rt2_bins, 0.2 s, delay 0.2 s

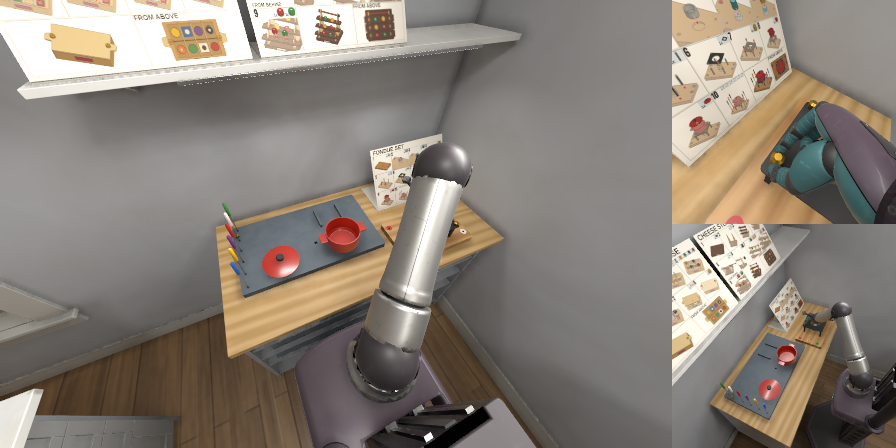R 523 -460 135, 40 8 -91, 23 -97 1, 8, tips 16 27 124, 17 54 126, 6 45 63, -10 43 56, -22 42 51. Base. Camera 14 121 832, 60 -26 -76, -39 -92 0

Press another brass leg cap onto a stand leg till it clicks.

0 128 128 125 128 128 128 255 128 128 128 128 128 128 128 128 128 128 128 128 128 128 128 128 128 128
